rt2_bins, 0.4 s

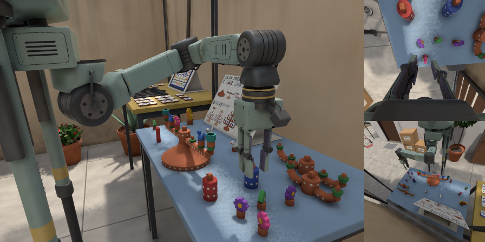R 564 -258 159, 0 0 -100, 100 -8 0, 32. Base. Camera 266 -641 408, 31 90 -29, 94 -34 -5

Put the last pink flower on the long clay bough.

0 129 106 82 127 128 124 187 128 128 128
